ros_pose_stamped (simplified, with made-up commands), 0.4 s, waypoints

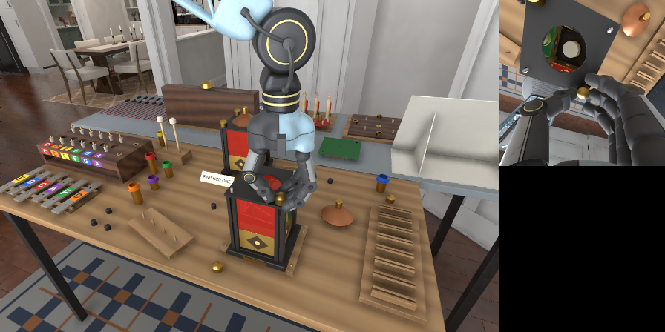R 518 -295 214, 0 -1 -100, 20 -98 1, 19, tips 0 -20 175, 30 14 175, 0 22 178, -30 14 175. Base. Camera 99 -362 541, 81 25 -53, 27 -96 -4
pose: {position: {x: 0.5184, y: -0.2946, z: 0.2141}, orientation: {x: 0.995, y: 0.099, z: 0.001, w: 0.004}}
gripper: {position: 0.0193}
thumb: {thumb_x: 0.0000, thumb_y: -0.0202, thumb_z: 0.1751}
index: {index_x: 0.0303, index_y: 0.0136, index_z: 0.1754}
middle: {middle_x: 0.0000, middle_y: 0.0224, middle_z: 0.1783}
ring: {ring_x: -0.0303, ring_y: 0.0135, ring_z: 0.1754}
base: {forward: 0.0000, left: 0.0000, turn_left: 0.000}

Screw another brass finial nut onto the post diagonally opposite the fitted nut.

pose: {position: {x: 0.5195, y: -0.2958, z: 0.2140}, orientation: {x: 0.951, y: -0.309, z: -0.003, w: 0.007}}
gripper: {position: 0.0046}
thumb: {thumb_x: 0.0000, thumb_y: -0.0079, thumb_z: 0.1710}
index: {index_x: 0.0303, index_y: 0.0119, index_z: 0.1756}
middle: {middle_x: 0.0000, middle_y: 0.0094, middle_z: 0.1743}
ring: {ring_x: -0.0303, ring_y: 0.0119, ring_z: 0.1756}
base: {forward: 0.0001, left: 0.0000, turn_left: 0.000}
